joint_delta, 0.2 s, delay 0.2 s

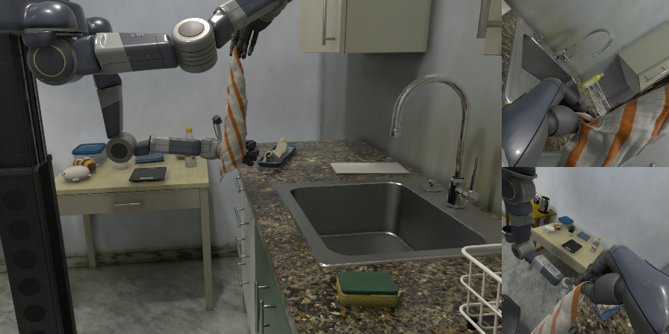R joints 3 98 -52 34 119 -110 -51, 496 21 1327, -34 14 -93, -26 93 24, 0, tips 13 47 123, 23 50 126, 2 48 126, -13 47 122, -28 49 109. L joints 17 11 -20 73 106 -55 -8, 520 5 1047, -5 -99 13, -100 5 0, 0, tips 13 -45 125, 22 -50 126, 2 -52 127, -12 -47 121, -28 -49 109. Torso joints 698. Base. Camera 380 -1194 1334, 12 95 -27, 99 -13 -1

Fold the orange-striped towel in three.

R568467505617489555581500t506530483i495478490m503491495l500500500 L528490504544432486498500t507463480i497521489m502513493l500500500 B500500500
